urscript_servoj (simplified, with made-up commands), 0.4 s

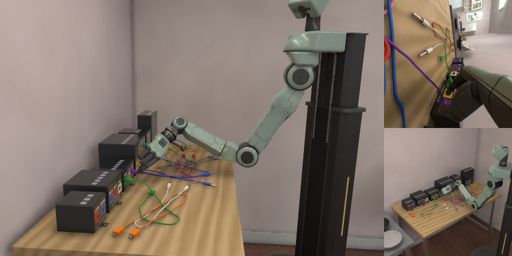R joints 29 24 94 46 -79 -105, 723 -176 60, 68 -21 -70, 35 93 6, 14, tips 19 33 148, 20 80 150, 8 52 86, -13 49 78. Torso joints 547. Base. Camera 963 1182 525, -32 -93 -20, -95 32 1
servoj([0.5000, 0.4116, 1.6342, 0.8080, -1.3858, -1.8370])
rq_move(223)
set_thumb([0.019, 0.033, 0.148])
set_index([0.020, 0.080, 0.150])
set_middle([0.008, 0.052, 0.086])
set_ring([-0.013, 0.049, 0.078])
set_torso([0.547])
set_base([0.000, 0.000, 0.0000])

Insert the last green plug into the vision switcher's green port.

servoj([0.3340, 0.2942, 1.9279, 0.4570, -1.2906, -1.4284])
rq_move(222)
set_middle([0.008, 0.053, 0.090])
set_ring([-0.013, 0.049, 0.079])
set_base([0.000, 0.000, 0.0001])
